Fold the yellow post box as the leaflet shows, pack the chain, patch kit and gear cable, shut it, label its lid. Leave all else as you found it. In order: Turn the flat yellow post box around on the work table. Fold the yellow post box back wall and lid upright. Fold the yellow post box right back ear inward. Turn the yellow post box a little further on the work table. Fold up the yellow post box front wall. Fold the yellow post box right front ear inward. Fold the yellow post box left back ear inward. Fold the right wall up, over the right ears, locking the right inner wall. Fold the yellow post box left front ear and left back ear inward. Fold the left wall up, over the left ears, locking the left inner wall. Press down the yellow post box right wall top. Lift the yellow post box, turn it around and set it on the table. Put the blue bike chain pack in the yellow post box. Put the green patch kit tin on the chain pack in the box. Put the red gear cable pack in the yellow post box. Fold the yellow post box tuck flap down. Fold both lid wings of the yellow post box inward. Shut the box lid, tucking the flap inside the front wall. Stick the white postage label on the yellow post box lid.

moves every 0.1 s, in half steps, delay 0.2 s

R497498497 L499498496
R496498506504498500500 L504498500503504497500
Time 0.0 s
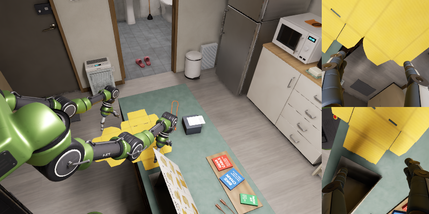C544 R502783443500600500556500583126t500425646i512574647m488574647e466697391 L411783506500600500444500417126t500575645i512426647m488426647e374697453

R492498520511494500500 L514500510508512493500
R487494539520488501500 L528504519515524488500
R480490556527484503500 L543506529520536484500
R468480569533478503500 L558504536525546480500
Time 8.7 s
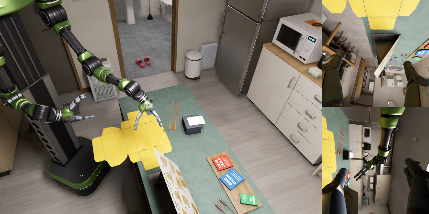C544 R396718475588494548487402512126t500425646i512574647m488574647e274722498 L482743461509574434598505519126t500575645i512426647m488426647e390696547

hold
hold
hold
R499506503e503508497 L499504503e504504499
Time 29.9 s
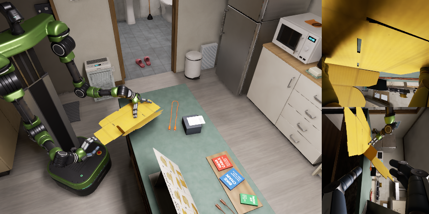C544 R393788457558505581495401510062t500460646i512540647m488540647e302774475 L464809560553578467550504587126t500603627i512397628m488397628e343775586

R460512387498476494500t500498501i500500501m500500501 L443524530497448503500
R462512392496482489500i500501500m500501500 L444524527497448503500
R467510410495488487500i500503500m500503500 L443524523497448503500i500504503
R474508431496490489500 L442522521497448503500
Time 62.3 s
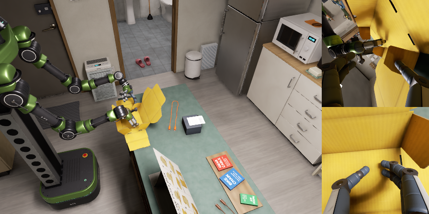C544 R452804522542590511532497405026t500478646i512520646m488521646e353767474 L441785561526526407559572537089t500553646i512447647m488448646e333762583

Rm500513505 L496518565t500501500
Rm500513505 L497514544
L500506523
hold
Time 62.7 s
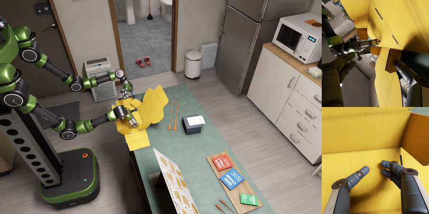C544 R452804523542590511532497405026t500478646i512520646m488521646e353767474 L440788573526526407559572536089t500553646i512447647m488448646e335760588

hold
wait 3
L501502497
L505504496
hold
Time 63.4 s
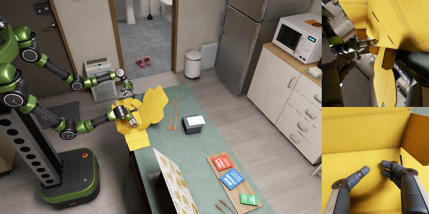C544 R452804523542590511532497405026t500478646i512520646m488521646e353767474 L440788574526526407559572536090t500554646i512447647m488448646e335760588

hold
Rm500514506
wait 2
L521512499
Rm500514505 L542524497500498500500
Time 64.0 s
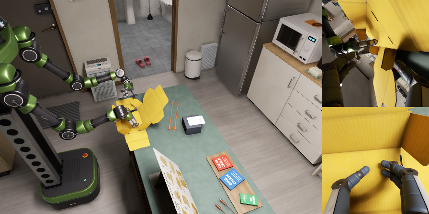C544 R452803523542590511532497405026t500478646i512520646m488521647e353767474 L440789574526526407559572536090t500554646i512447647m488448646e335760588

L562534488
L565538474
L554532457
L539520443
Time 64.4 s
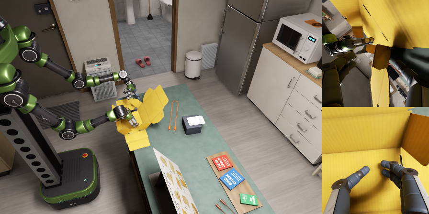C544 R452803523542590511532497405026t500478646i512520646m488521647e353767474 L449793573526525407559572536090t500554646i512447647m488448646e343754590

L527510435502500499500
L521504437504502499500
L507500449514506491500
L489496466524512485500
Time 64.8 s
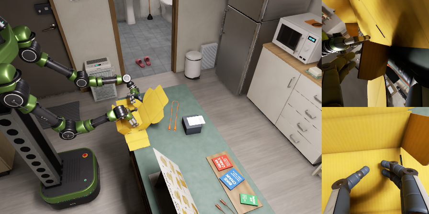C544 R452803523542590511532497405026t500478646i512520646m488521647e353767474 L455796562526526407560571537090t500554646i512447647m488448646e348751586

L477496479531514480500
L472494483534514477500
L470498483534512477500
L471500485535512474500
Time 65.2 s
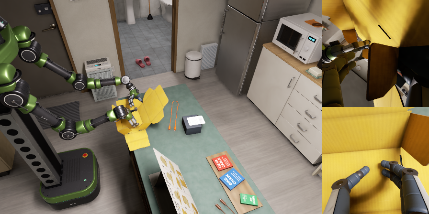C544 R452803523542590511532497405026t500478646i512520646m488521647e353767474 L451796558523538410569558543090t500554646i512447647m488448646e343756582

L473504484535510474500
Rm500515504 L477508483535508474500t500499500
L481512484535506472500
L485516482535506472500t500498500
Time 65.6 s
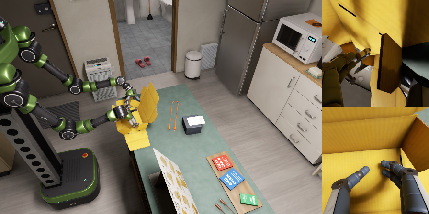C544 R452803523542590511532497405026t500478646i512520646m488521647e353767474 L447796556525553419579537548091t500555645i512447647m488448646e334762578

L488522485531504469500
Rm500514505 L489528487529502468500t500497501
L490534491523500470500
L491538493518500474500
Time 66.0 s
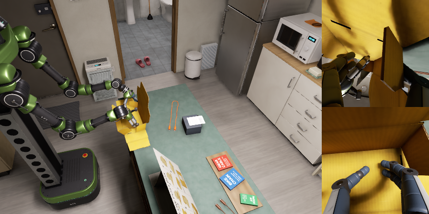C544 R452804523542590511532497405026t500478646i512520646m488521646e353767474 L445800554533563429585513551091t500555645i512447647m488448646e326767574

L493538494511500483500t500497500
L494538496
Rm500514506 L495536498i500501500
hold
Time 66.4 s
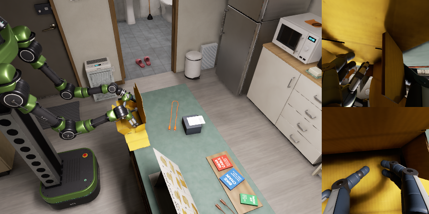C544 R452804523542590511532497405026t500478646i512520646m488522646e353766474 L444803553541563434586499551090t500554646i512446646m488448646e321769573

R498532494504500505500 Li500502501
Li500502502
hold
R497532497
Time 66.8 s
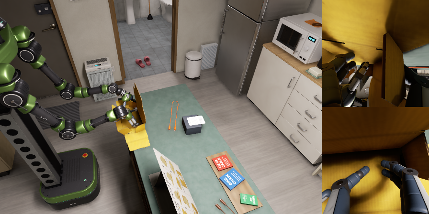C544 R452803522542590512532497405026t500478646i512520646m488521647e353766474 L444803553540563433586500552090t500554645i512447645m488448646e321769573

R497520497t500492500i500509500m500524503 Lt500494501i500507502m500504501
R497496497t500484500i500517500m500535501 Lt500483500i500516501m500513500
R498462494t500477500i500524500m500547498 Lt500472497i500524500m500521499
R500422494t500481500i500520500m500548495 Lt500471496i500527499m500520498
R500392483505498496500m500514497 Lt500475497
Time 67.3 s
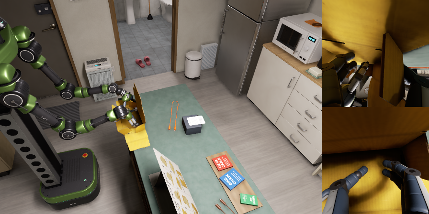C544 R451803523541591512533498405049t500467646i512531647m488536649e353767474 L444803553540563433586501552082t500549646i512446645m488455647e321769573

R494388460506498487500m500489500 Lt500484499i500524501m500500501
R490410421510498475500m500481502 Lt500490500i500521502m500493501
R486444381513500465500m500486501 Lt500493500i500518502m500490501
R483480355516500456500 Lt500495500i500516502m500491500
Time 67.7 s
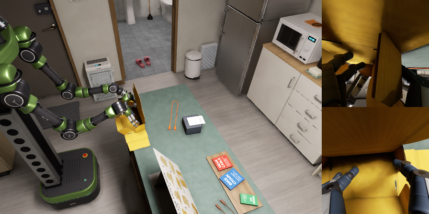C544 R451786518544588515533499406083t500452646i512547647m488558646e353767472 L445804553539563433586502552073t500546645i512444645m488469646e322769573

R478508342517500449500 Lt500496500i500514502m500493500
R474528341517498447500 Lt500496500i500513502m500495500
R469544347516498445500 Lt500496501i500512502m500496500
R468556354516500445500 Lt500497501i500511502m500497500
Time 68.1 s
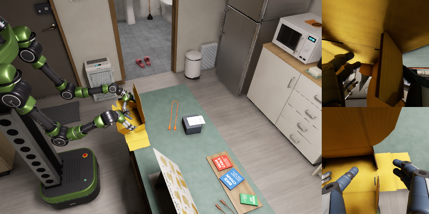C544 R448783491568569524534500406079t500452646i512547647m488548647e335773463 L444803553539563433586502552081t500549645i512446645m488458646e321769573

R466566361516502445500 Li500510502
R466574378513506448500 Lm500498500
R462584403512510453500
R464592430510512458500
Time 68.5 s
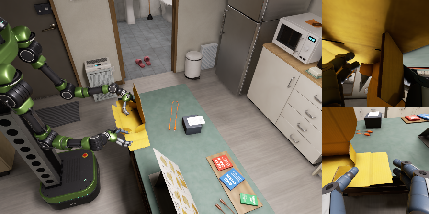C544 R443791469584545530534499406079t500452646i512547647m488548647e319775462 L444803553539563433586501552083t500551645i512446645m488455647e321769573

R469598452510512462500 Lt500495500
R488590474506510470500 Li500511502m500501500
R516574496505508479500 Lt500494500
R539548513502504489500 Lt500495500
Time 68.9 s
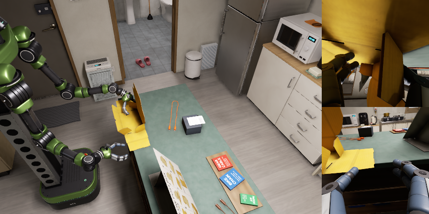C544 R438806457594521526528498404079t500452646i512547647m488548647e315775463 L444803553540563433586501552083t500550645i512446645m488454647e321769573

R551524522
R549494518508498505500 Lt500496500i500510502m500499500
R540462515523496517500 Lt500497500
R526444514541496530500
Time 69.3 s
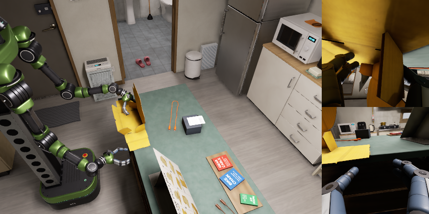C544 R444814459596514524525498403079t500452646i512547647m488548647e322775460 L444803553539563433586502552083t500550645i512446645m488455647e321769573

R511442517553498540500
R497452520558502549500
R490462525560504553500t500499500 Lm500499500
R486468526561504554500 Li500510502
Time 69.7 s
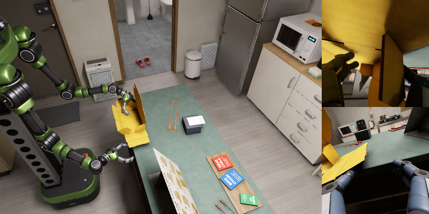C544 R448806461592524530524525406079t500452646i512547647m488548647e323775460 L444803553539563433586502551084t500551645i512446645m488454647e321769573

R487470528561504554500
R484472532559506555500t500499499 Lt500495501
R480472537556506558500
R475472543551506562500
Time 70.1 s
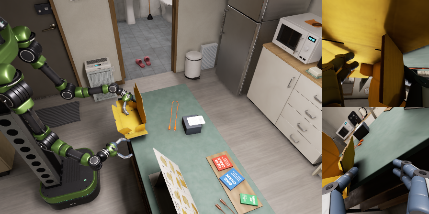C544 R445800465583540540508561422079t500452646i512547647m488548647e321775461 L444804553539563433586502552085t500551645i512446645m488454647e321769573

R472470546548506566500t500498500 Lt500494500i500511502m500502500
R471472549546506568500 Lt500493500i500512502
R470472552546506568500t500498500
R473476553548504566500t500498500
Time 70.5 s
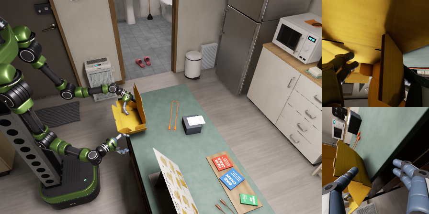C544 R441796473566554551479580443079t500452645i512547647m488548647e318775462 L444803553539563433586502552083t500550645i512446645m488454647e321769573

R473482555552502560500 Lt500496500i500511502
R473488559559502555500 Lm500499500
R472494562564500551500 Li500510502
R474496567567498543500 Lt500497501
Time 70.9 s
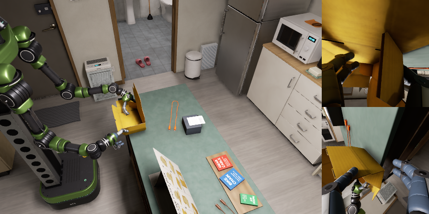C544 R436792482546559567447578468079t500451645i512547647m488548647e318775462 L444803553539563433586502552083t500550645i512446645m488455647e321769573

R474498574569498532500 Lm500499500
R488494573556496524500t500498501
R513484565528492524500 Lt500496500i500508503m500499500
R536478557501486521500
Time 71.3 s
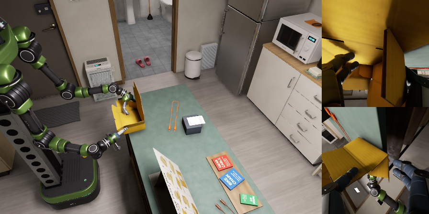C544 R431791491536537586428569500079t500452645i512547647m488548647e315775463 L444803554538563433586502551083t500552645i512448644m488455647e322769573

R549476552485484516500
R541482547480486509500m500498500
R525488538484488504500m500497500
R510492528t500495501
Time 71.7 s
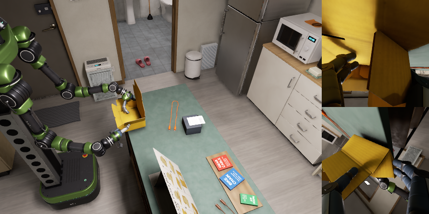C544 R437789498529537589419559502078t500453645i512547647m488550647e322775462 L444802555540562432585503553085t500554644i512451644m488454647e321769574

R502492523t500494501
Rt500494501m500496500
Rt500494501
Rt500493500
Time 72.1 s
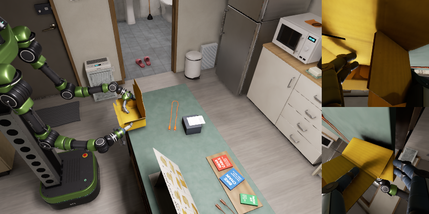C544 R439788499527541587418557499077t500454646i512547647m488549646e324775462 L444802555540561432585504553085t500554644i512451644m488454647e321769574

R498494518500490494500m500496500
R492498514508492493500t500492500m500495500
R484500508520496491500
R477504500529500487500
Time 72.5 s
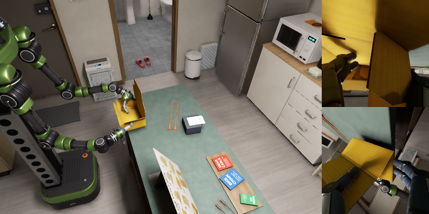C544 R439788499527540588418557500078t500453646i512547647m488548646e324775462 L444802555540561432585504553085t500554644i512451644m488454647e321769574

R474504493537504484500
R472504489539506485500t500493499
R474504486541508485500t500494499
R474504486539510485500t500500499i500497500m500496500
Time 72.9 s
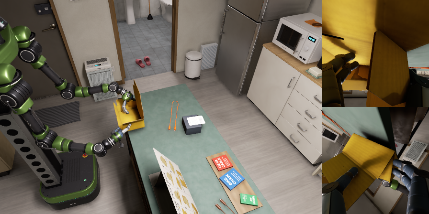C544 R434790497533518593421559517082t500448646i512549647m488546646e319775462 L444803554538563432586503551083t500551645i512447643m488454647e322769574

R476504487535508485500t500507500i500495500m500495500
R482502492521506488500t500509500
R490502495510502492500i500495500
Rt500508500i500494500m500496500
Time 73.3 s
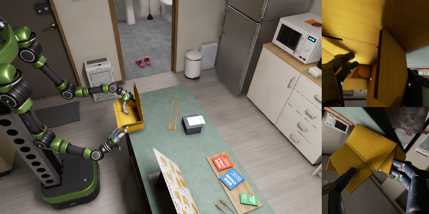C544 R431791495539498592425558532078t500449645i512547646m488543646e316775463 L444804554537564433587502550083t500550645i512447643m488454647e322768573

Ri500494500m500496500
Rt500507500i500494500
hold
Rt500506501
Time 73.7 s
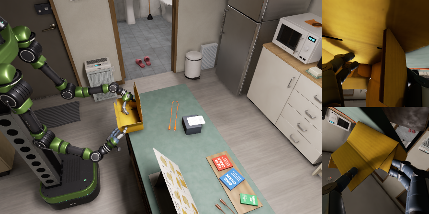C544 R431791494539497592426558533074t500451645i512545646m488540646e316775463 L444804554537564433587502550083t500550645i512447643m488454647e322768573

Rt500505501i500496500
Rt500504501i500497500m500500501 L500500500500500500500
Rt500504500m500501500
hold
Rm500499500
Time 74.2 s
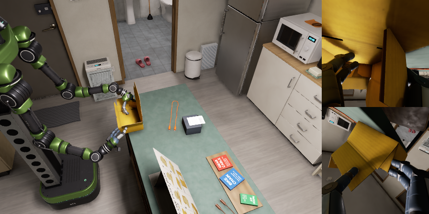C544 R431790494539497592426558533072t500452646i512544646m488539647e315775463 L443803554535564432587504549082t500550645i512448645m488454647e323768574

Rm500499500
Rt500502500i500497500m500498500
Ri500496500 L498498501500500500500
R500500500t500502500
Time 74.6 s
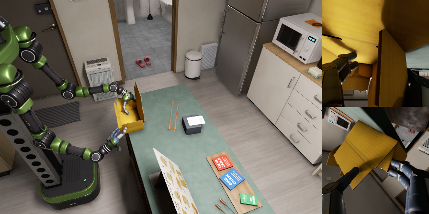C544 R431790495538498592426559532069t500455645i512543646m488539647e315775463 L444803554536564432587503549080t500550645i512451646m488454647e322768573

Rt500503500m500499500
Ri500497500m500498500
hold
R496498501503500501500t500502500i500497500 Lm500499500
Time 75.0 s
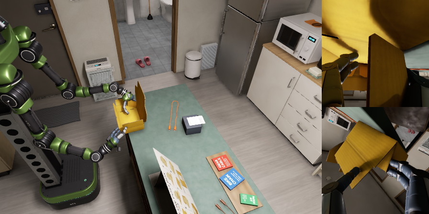C544 R431791495538498592426559532066t500456645i512541646m488538647e316775463 L444803554536564432587503549077t500548645i512454647m488454647e322768574

R494500500510502505500i500498500 Lt500501500i500498500m500497500
R494502500516502509500t500501500 Lt500504500i500494500m500494500
R494502500 Lt500506500i500492500m500493500
Lt500506500i500493500
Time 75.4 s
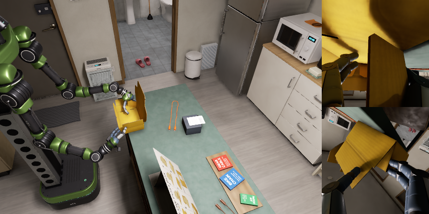C544 R430791495539494592425556535064t500457645i512540646m488537647e315775463 L444803554536564432587503549081t500550645i512453647m488451647e322768574

Ri500499500
Lt500503500i500499500
hold
Rt500499500m500501500
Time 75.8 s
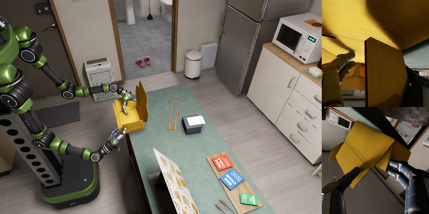C544 R430791494539492592424554537064t500457645i512540646m488537647e314775463 L444803554536564432587503549093t500556645i512446647m488447647e322768574

Lt500500501
R498498501 Lt500499501
R496496501 L494496500
Rt500501500 Lt500498500
R496496501 Lt500498500
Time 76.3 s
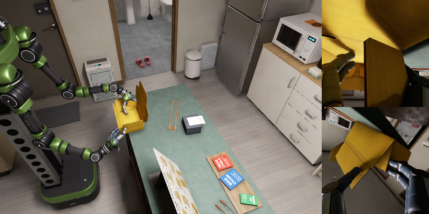C544 R430791494539492592424554537065t500456645i512539646m488537647e314775463 L444803554536564432587503549093t500557646i512446647m488447647e322768574

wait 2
Lt500499500
hold
L493508498501500497500
L482524496504496494500
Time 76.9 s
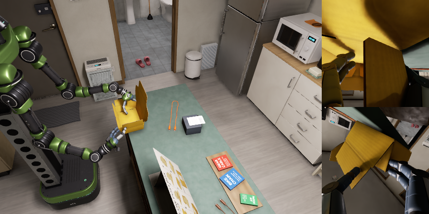C544 R430790495539493592424554537065t500456645i512539646m488537647e314775463 L443803554536564432587503549091t500555646i512446647m488447647e322768574

L475536496506496493500
L475542496507496495500
L478552498
L480560499508500497500i500495501
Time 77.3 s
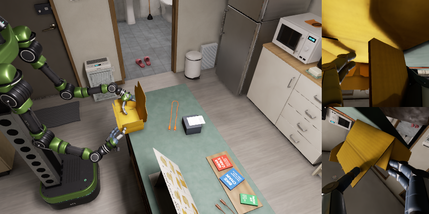C544 R429790494539492592424554537065t500457645i512540646m488537647e314775463 L442803554540563433586501551089t500555646i512450646m488447647e319769573

R506498504496498501500 L483564500i500493501
R510494511487492505500 Li500492502
R515488518479484506500 Lt500499499i500491502
R519484523471480508500 Li500490502
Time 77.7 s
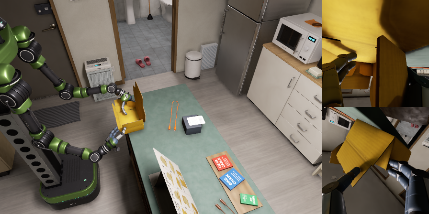C544 R430790495538495592423554535065t500457645i512540646m488537647e315775463 L442804554540561432585502553089t500555646i512451645m488447647e319769573

R520484525467480508500 Li500489503
R520486527462484508500 Li500488503
R520488527460488502500 Li500488503
R519490527459492498500 Lt500500501i500487502
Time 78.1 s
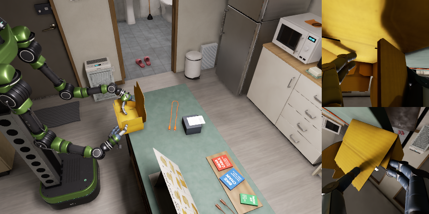C544 R432788498527513595418555516065t500457645i512541646m488537647e319775462 L442804554540561432585504553089t500554645i512450646m488447647e319769573

R518490525461494497500 Li500486501
R517490524463496497500 Li500485501
R516494520471498496500 Li500484501
Li500484500
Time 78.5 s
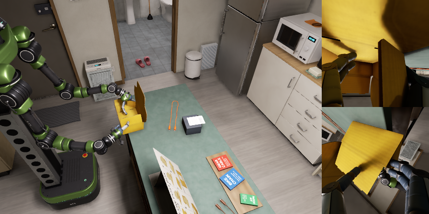C544 R434786502523535591418558499066t500457645i512542646m488537647e322775462 L442803554540561432585504553090t500555645i512450647m488447647e319769573

Li500483500
Li500482499
Li500481499
Lt500499500i500480499
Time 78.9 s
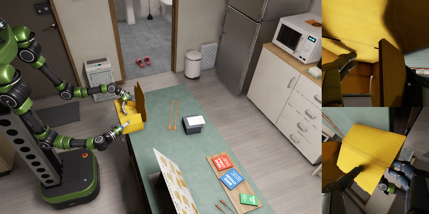C544 R435786503524542588419558494067t500457645i512545646m488537647e322775462 L442803554540561432585504553090t500555646i512450647m488447647e319769573

Li500494500m500504500
L480560492t500501500i500501500m500505500
L478556493i500502500m500505500
L480552497t500493501i500503501
R505502507 L482548498t500479500i500511501m500511500
Lt500468497i500519500m500519499
